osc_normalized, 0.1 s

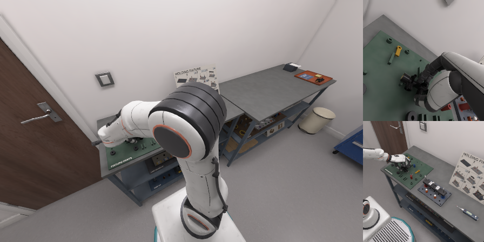R 577 151 44, 11 -18 -98, 95 -27 16, 36, tips 22 34 177, 34 83 178, 9 100 178, -14 58 82, -31 58 74. Base. Head -28 45. Camera 13 119 657, 63 -34 -70, -47 -88 0

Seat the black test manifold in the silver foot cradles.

[0.000, 0.000, 0.020, 0.000, 0.000, 0.000, 0.69, 0.000, 0.000, 0.000, 0.000, 0.000, 0.000, 0.001, -0.007, 0.000, 0.000, 0.000, 0.000, 0.000, 0.000, 0.000, 0.000, 0.000, 0.000, 0.000, 0.000]
